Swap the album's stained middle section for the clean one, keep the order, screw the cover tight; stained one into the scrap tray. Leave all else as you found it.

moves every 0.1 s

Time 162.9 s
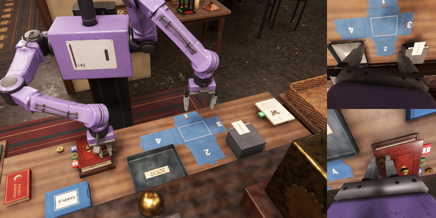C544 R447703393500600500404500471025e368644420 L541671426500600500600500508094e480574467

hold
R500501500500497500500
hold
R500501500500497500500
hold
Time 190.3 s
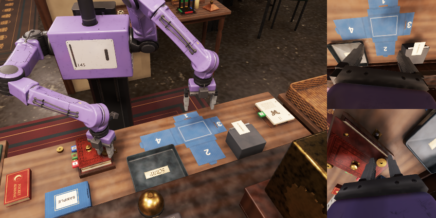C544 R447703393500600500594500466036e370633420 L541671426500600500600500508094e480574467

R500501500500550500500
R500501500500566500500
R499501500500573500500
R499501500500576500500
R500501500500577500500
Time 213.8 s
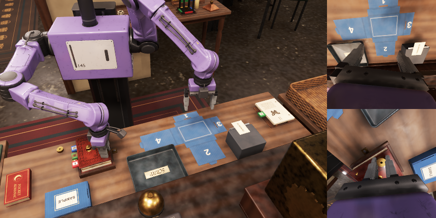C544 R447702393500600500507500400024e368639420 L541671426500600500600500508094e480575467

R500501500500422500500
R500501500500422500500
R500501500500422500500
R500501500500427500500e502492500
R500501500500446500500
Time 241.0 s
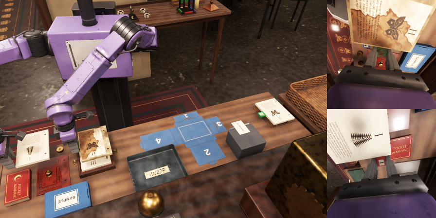C544 R364694375500600500535500406027e313631441 L419695393499600500534500406027e474599442

L557500484500500499500e539494499
L564500483
L568501482500501499500
L569501481
L569501481
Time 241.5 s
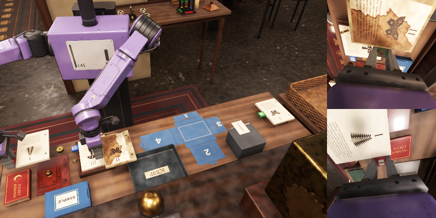C544 R364694375500600500535500406027e313632441 L445695386500600500533500406027e490598442

L569500481
L570501481
L570501481500501499500
L570503481e540510505
L567507482e537514503
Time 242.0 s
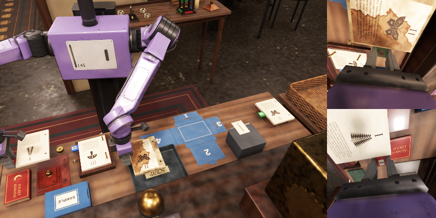C544 R364694375500600500535500406027e313632441 L473695379500600500532500405027e505599443

L553522486e527519498
L537538491e515523493
L520546495e505524489
L509546498e499522489
L503538499e497518490
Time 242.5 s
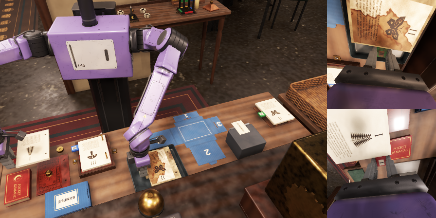C544 R364694375500600500535500406027e313632441 L485709375500600500532500405027e512609441

L501532501e496514492
L500523501500500500500
L500518501
hold
hold
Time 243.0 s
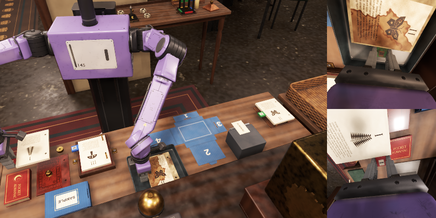C544 R364694375500600500535500406027e313631441 L485717376500600500532500405027e511614438

L500502500
hold
hold
L500502500500500500513
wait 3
L500496500
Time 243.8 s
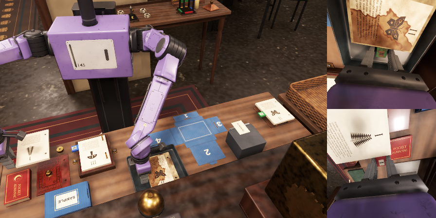C544 R364694375500600500535500406027e313631441 L485717376500600500532500405040e511614438

L500488500
L500474500
L500459500
L504447503
L512440507
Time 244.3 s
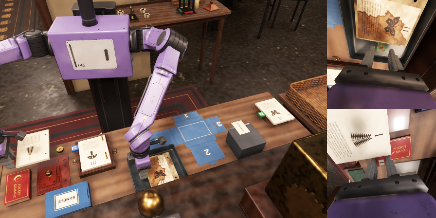C544 R364694375500600500535500406027e313631441 L485706375500600500532500405040e512608441

L525448515
L542464524
L555481531e542483538
L562493535e546491541
L565498537e547496543
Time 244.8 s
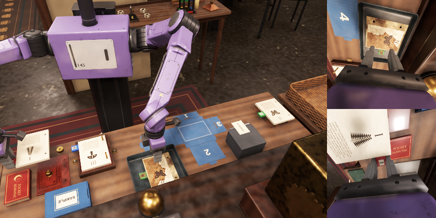C544 R364694375500600500535500406027e313631441 L500692384500600500532500405040e524598454

L565501538e544499545
L565501538e542502546
L565502538e539506547
L566502538e537509549
L567503538501499499500e534512550
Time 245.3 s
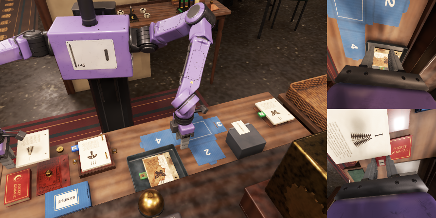C544 R364694375500600500535500406027e313632441 L526691399500600500532500405040e541599473

L566503538
L566503538
L565503538
L564504538501500500500e506495535
L565504538e488473519
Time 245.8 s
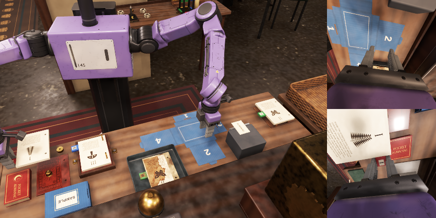C544 R364694375500600500535500406027e313632441 L551691414499600500533500406040e550605491

L567502538e477460506
L568499538e477465500
L568498537e483476500
L568499538e489487499
L568501538e494494496
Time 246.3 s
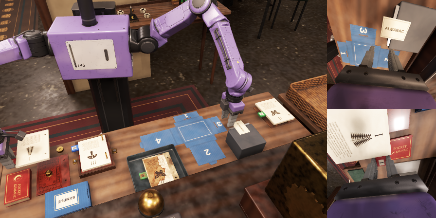C544 R364694375500600500535500406027e313632441 L576692429499600500533501406040e544594492

L567501537e498499493
L566501537500500499500e501503491
L565500537e504508489
L565501537e507514487
L566501537500499499500e510520486
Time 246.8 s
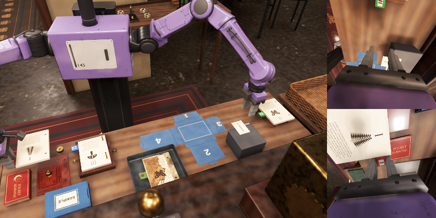C544 R364694375500600500535500406027e313631441 L602692444499600500533500406040e545596489

L566501537e515528490
L564502535e520537497
L559505533e522544503
L547511527
L531517519
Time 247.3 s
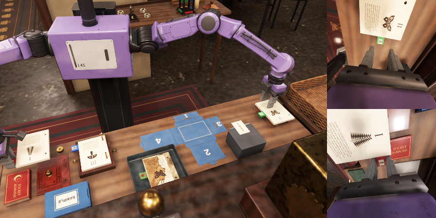C544 R364694375500600500535500406027e313632441 L625693457500600500534500406040e552611488

L516517511
L506512505
L502506501
hold
hold
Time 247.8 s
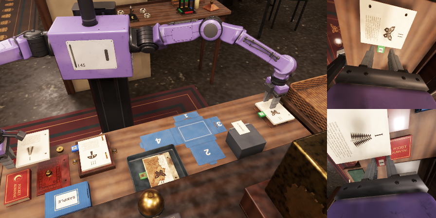C544 R364694375500600500535500406027e313632441 L629697460500600500534500406040e555617488

hold
L495506498
L490512496
L485521493
L484529493
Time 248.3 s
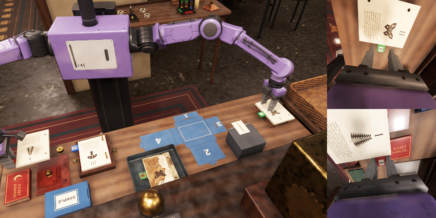C544 R364694375500600500535500406027e313632441 L627700459500600500534500406040e554615488

L488533495
L493532497
L497527499
L499522500
L500514500
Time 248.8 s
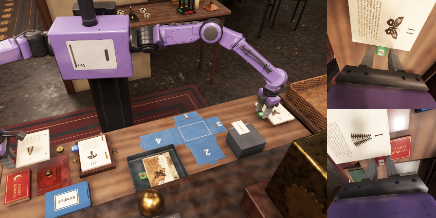C544 R365694375500600500535500406027e313632441 L624711458500600500534500406040e555619487

L500508500
hold
L500502500499500500460
L500501500
hold
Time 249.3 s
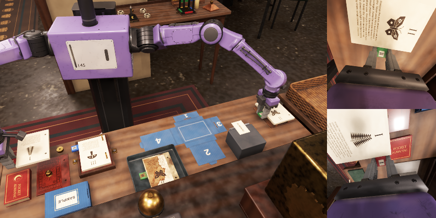C544 R364694375500600500535500406027e313632441 L624712458500600500534500406027e555620487

hold
L500500500
L500493500
L500486500
L501480500
L500479500
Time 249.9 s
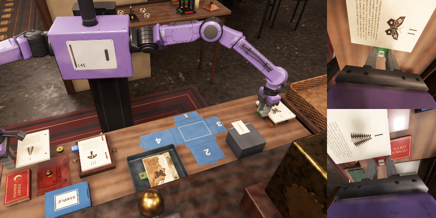C544 R365694375500600500535500406027e313632441 L624708458500600499534499406027e555618487

L500484500
hold
hold
hold
hold
L500491500
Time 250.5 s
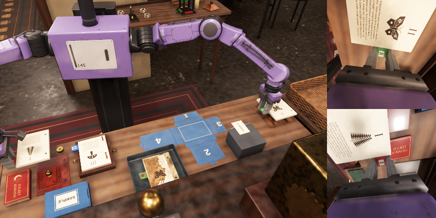C544 R365694375500600500535500406027e313632441 L624705458500600500534500406027e554615487

L499481500
L492467497
L483459494
L465464488e473450490
L448474484e465446485
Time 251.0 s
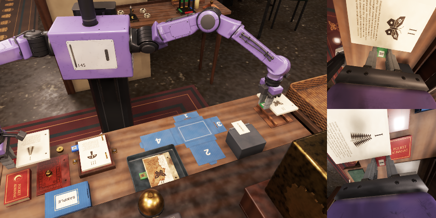C544 R365694375500600500535500406027e313632441 L620694456500600499534499406027e550605487

L436487480501500500500e457448476
L430495479e456454477
L428499478
L428501477
L427501477
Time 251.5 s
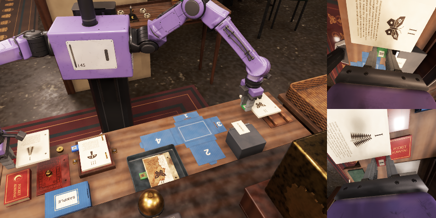C544 R364694375500600500535500406027e313631441 L594690447501600500534500406027e534587479

L427501477
L427501476
L427502476e458480488
L427502476e457482487
L427502477e456484488
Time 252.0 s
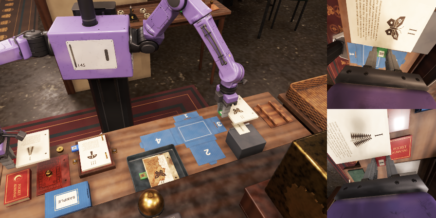C544 R364694375500600500535500406027e313632441 L567690437501600500534500406027e518578474

L427502477e457486490
L427502477e457489491
L427502477
L426502478
L426502478
